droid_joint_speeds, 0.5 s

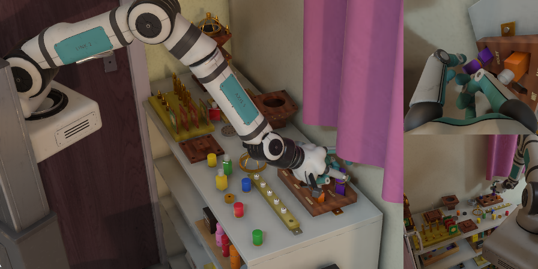R joints 57 61 89 -54 -31 -78, 544 -566 86, 72 -36 -60, 26 93 -25, 31, tips 0 -26 147, -21 7 87, -10 -14 112, -16 21 146, -39 -13 146. Torso joints 766. Base. Camera -594 -1286 1115, 57 61 -55, 69 -72 -8

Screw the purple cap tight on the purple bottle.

[0.22, 0.33, -0.68, -1.42, -0.63, 0.66, 0.79, 0.000, 0.000, 0.000, 0.000, 0.000, 0.000, 0.000, 0.000, 0.000, 0.000, 0.000, 0.000, 0.000, 0.000, 0.000, 0.000, 0.000, 0.000, 0.000]
